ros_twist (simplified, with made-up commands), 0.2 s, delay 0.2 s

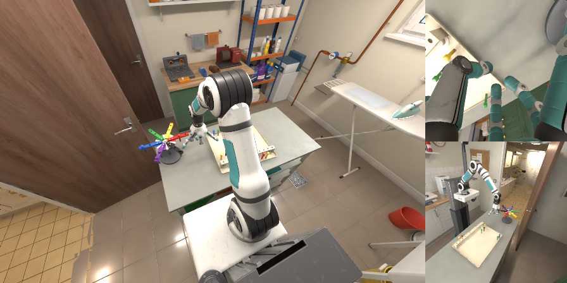R 589 4 213, 1 0 -100, 99 -12 1, 27, tips 0 -22 146, 113 -36 129, 13 17 146, -12 17 147, -109 -35 133. Base. Camera 13 157 933, 58 -25 -78, -39 -92 0

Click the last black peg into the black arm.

twist: {linear: {x: -0.081, y: -0.246, z: -0.097}, angular: {x: 0.02, y: 0.00, z: 0.16}}
gripper: {position: 0.027}
thumb: {thumb_x: 0.000, thumb_y: 0.000, thumb_z: 0.000}
index: {index_x: 0.000, index_y: 0.000, index_z: 0.000}
middle: {middle_x: 0.000, middle_y: 0.000, middle_z: 0.000}
ring: {ring_x: 0.000, ring_y: 0.000, ring_z: 0.000}
little: {little_x: 0.000, little_y: 0.000, little_z: 0.000}
cmd_vel: {linear: {x: 0.000, y: 0.000}, angular: {z: 0.00}}
